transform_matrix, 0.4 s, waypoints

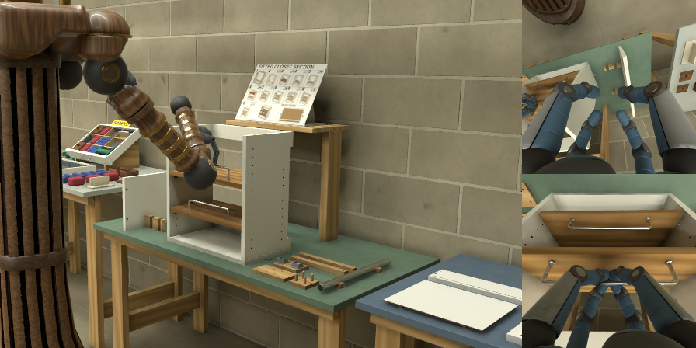R 623 161 355, 49 11 -87, 42 84 34, 3, tips 0 -12 177, 10 0 177, 1 11 176, -10 0 176. L 423 552 559, 20 0 -98, -69 71 -14, 50, tips 0 35 178, 35 0 179, 0 -35 178, -35 0 178. Base. Camera -461 -1981 726, 52 84 -16, 85 -53 2
right matrix: -0.769 0.416 0.486 0.623 0.527 0.842 0.113 0.161 -0.363 0.343 -0.867 0.355; gripper: 0.003; thumb: 0.000 -0.012 0.177; index: 0.010 0.000 0.177; middle: 0.001 0.011 0.176; ring: -0.010 0.000 0.176
left matrix: -0.694 -0.692 0.202 0.423 -0.706 0.708 0.001 0.552 -0.144 -0.142 -0.979 0.559; gripper: 0.050; thumb: 0.000 0.035 0.178; index: 0.035 0.000 0.179; middle: 0.000 -0.035 0.178; ring: -0.035 0.000 0.178
base: 0.000 0.000 0.000

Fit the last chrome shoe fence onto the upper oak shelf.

right matrix: -0.769 0.415 0.486 0.623 0.526 0.843 0.113 0.162 -0.362 0.343 -0.867 0.351; gripper: 0.000; thumb: 0.000 -0.007 0.174; index: 0.003 0.000 0.173; middle: 0.000 0.005 0.172; ring: -0.003 0.000 0.172
left matrix: -0.694 -0.692 0.201 0.423 -0.706 0.708 0.001 0.552 -0.143 -0.142 -0.979 0.559; ring: -0.034 0.001 0.178
